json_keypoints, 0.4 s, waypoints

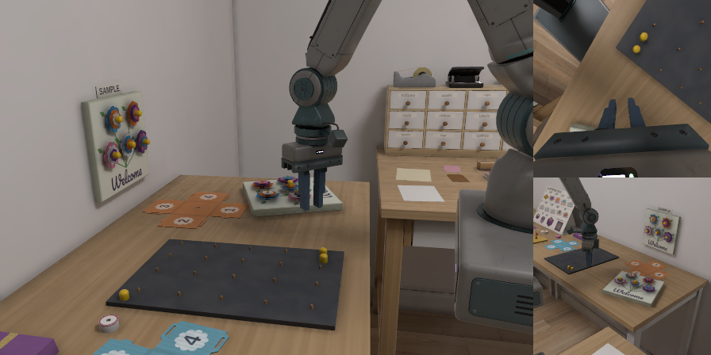R 437 9 875, 1 -1 -100, 62 78 0, 21. Base. Camera 199 814 1175, 37 -89 -28, -93 -38 -2
{"arm": {"points": [435.8, 9.5, 995.5, 424.8, -7.2, 875.4, 450.1, 24.5, 875.5]}, "base": [0.0, 0.0, 0.000]}

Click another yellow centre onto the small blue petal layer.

{"arm": {"points": [392.0, 85.9, 975.5, 379.4, 70.9, 855.4, 407.2, 100.5, 855.6]}, "base": [-0.2, 0.0, -0.001]}
